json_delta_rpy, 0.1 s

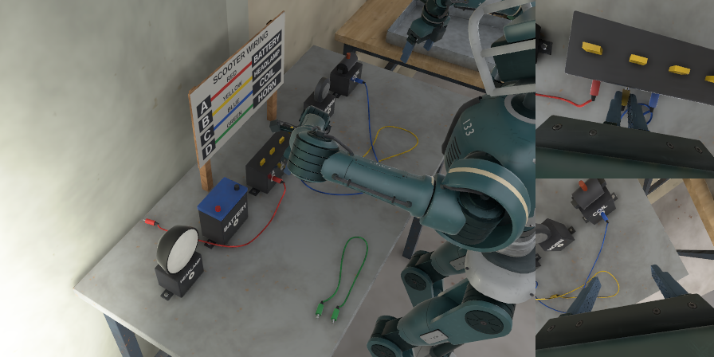R 369 -400 222, 20 -8 -98, -36 -93 0, 88. L 530 44 48, 30 0 -95, -1 -100 0, 12. Base. Camera 35 968 1133, 36 -58 -73, -85 -52 0

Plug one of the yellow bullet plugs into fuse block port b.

{"left": {"position": {"x": 2.7, "y": -0.4, "z": 0.1}, "grip": 0.00}}
